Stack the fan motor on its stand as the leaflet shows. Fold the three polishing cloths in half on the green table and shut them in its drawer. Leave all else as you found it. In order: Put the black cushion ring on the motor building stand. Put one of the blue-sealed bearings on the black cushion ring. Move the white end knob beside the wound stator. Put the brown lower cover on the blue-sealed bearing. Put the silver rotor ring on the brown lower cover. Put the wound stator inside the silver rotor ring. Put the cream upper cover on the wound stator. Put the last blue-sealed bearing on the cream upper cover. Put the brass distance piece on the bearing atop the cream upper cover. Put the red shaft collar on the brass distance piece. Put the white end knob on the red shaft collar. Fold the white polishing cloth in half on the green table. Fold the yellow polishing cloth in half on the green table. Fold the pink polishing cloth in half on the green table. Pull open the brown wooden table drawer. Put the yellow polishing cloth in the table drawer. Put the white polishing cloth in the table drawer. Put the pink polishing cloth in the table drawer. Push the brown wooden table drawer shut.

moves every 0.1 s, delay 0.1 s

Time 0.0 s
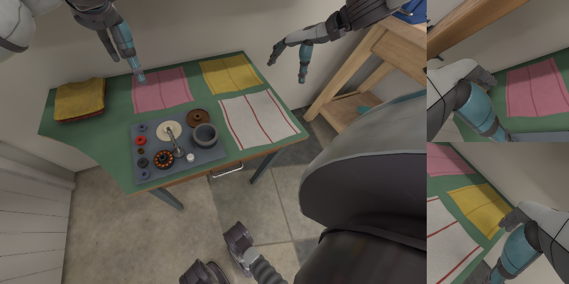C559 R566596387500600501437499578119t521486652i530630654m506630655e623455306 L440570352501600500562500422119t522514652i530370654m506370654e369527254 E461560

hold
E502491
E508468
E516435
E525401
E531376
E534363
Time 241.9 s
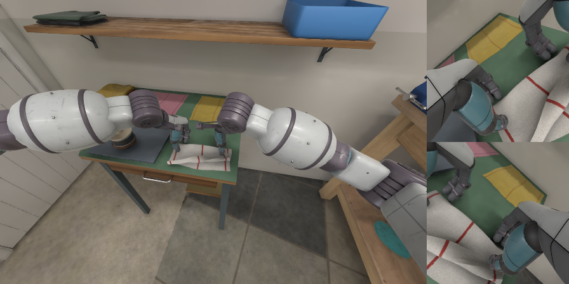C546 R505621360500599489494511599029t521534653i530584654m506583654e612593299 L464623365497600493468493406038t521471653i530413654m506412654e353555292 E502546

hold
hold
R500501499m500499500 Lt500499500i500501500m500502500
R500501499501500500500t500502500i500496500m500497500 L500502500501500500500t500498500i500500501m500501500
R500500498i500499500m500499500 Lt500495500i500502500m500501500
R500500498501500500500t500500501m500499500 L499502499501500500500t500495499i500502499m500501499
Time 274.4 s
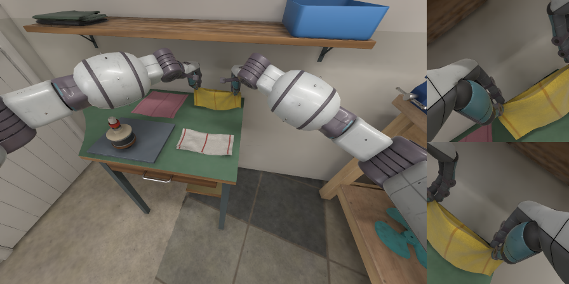C546 R524592427499592539499461592000t520548655i531566655m505566656e610580307 L477593436511592538473539412000t522447651i531430654m506432652e378555314 E502546

hold
hold
hold
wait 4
R500502500 L500502500499500500500
R500504501499500500500 L500505500e501497501
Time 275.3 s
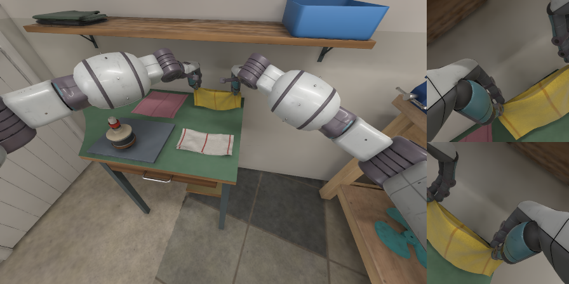C546 R524592427499592539499461592000t520548655i531566655m505566656e610580307 L477593436511592538473539412000t522447651i531430654m506432652e378555314 E502546

R500508501498500500500 L500508501498500501500
R500510501497500500500 L500510501497500501500
R500511499497500500500 L500510499497500501500
R500508497497500500500 L499508497497500501500
R499505494 L498505494
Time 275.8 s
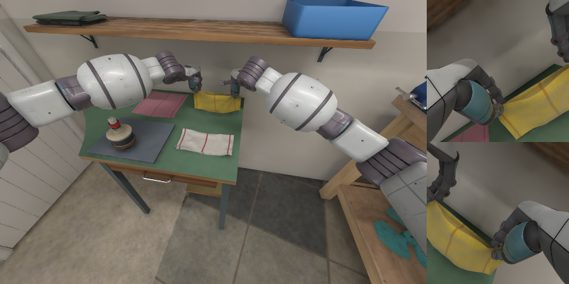C546 R524597427499594535499465594000t520548655i531566655m505566656e609582307 L477598436510594533473535410000t522447651i531430654m506432652e379555315 E502546

R498503491498500500500 L498504491498500501500
R498503490 L498504489
R498503490498500500500 L498503490498500500500
R498504489498500499500 L498503490498500500500
R498503489498499499500e504498498 L498503489498500501500
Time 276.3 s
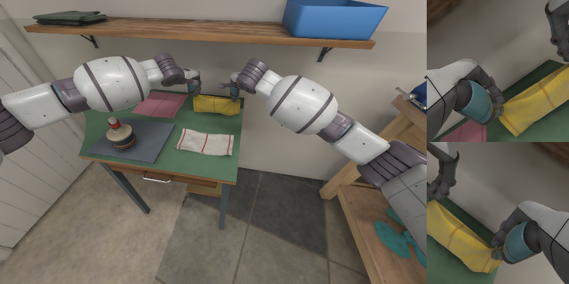C546 R523599422499595532499468595000t520548655i531566655m505566656e610583306 L476600431509595530472532409000t522447651i531430654m506432652e377555314 E502546

R498504489498499500500e504498498 L498503489498500501500
R498503490498500500500 L498503489498500501500
R498504489497500500500 L497504490498500500500
R498504490 L498505490498500500500
R498505491498500500500 L498505491498500501500
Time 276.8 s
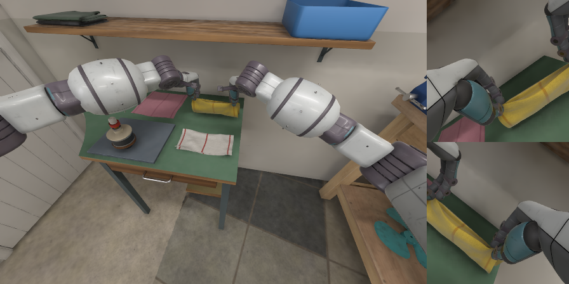C546 R522601417499596529498471596000t520548655i531566655m505566656e611583305 L475602426508596528472529408000t522447651i531430654m506432652e374555312 E502546

R498506491498500500500 L498506491498500501500e496497498
R499506492497500500500 L499507492498500501500
R499507492 L499508492497500501500
R498507492498500500500 L498508493
R498509492497500500500 L498508493498500500500
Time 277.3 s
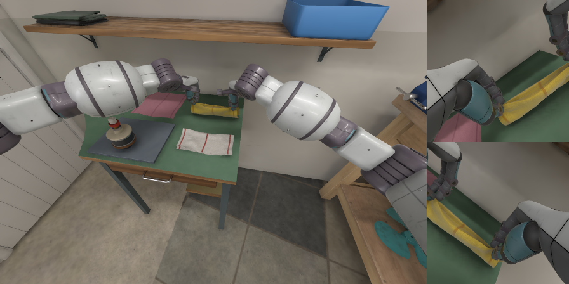C546 R521603412499597525498475597000t520548655i531566655m505566656e612584304 L474605421507597524472525407000t522447651i531430654m506432652e372555310 E502546

R498508492 L498508492498500500500
R498508492498500500500 L499508492498500501500
R499508492498500500500e502500498 L499508492498500501500
R499508493498500500500 L499508493498500501500
R499508494498500500500 L498509494498500500500
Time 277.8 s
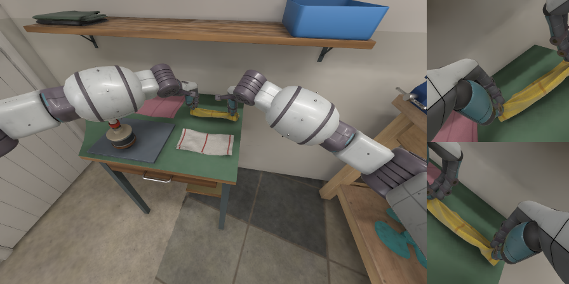C546 R520609407499598521498479598000t520548655i531566655m505566656e612586303 L473610416506598520472521406000t522447651i531430654m506432652e371556309 E502546

R498510493498500500500 L498509494498500500500
R499509494498500500500 L499509494498500501500
R499509494498500500500 L499509493498500501500
R499509493498500500500 L499509493498500500500
R498509493498500500500 L498509493498500500500
